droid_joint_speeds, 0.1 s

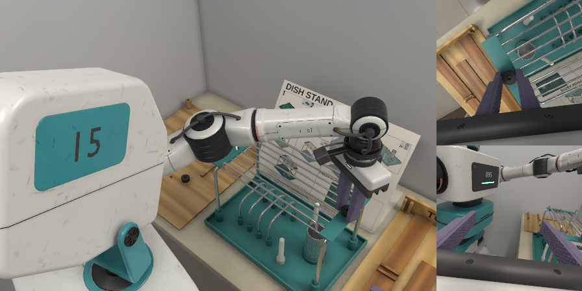R joints 28 54 -3 92 -31 106 -63, 340 -246 326, -34 94 -7, 94 34 -2, 128. L joints 104 -11 -86 37 -83 102 -143, 550 -40 253, 0 0 -100, 19 98 0, 27. Torso joints 372. Base. Camera 29 -368 990, 39 62 -68, 81 -58 -7

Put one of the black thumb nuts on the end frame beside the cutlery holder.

[0.00, 0.00, 0.00, 0.00, 0.00, 0.00, 0.00, 0.00, 0.00, 0.00, 0.00, 0.00, 0.00, 0.00, 0.00, 0.67, 0.000, 0.000, 0.000, 0.00]
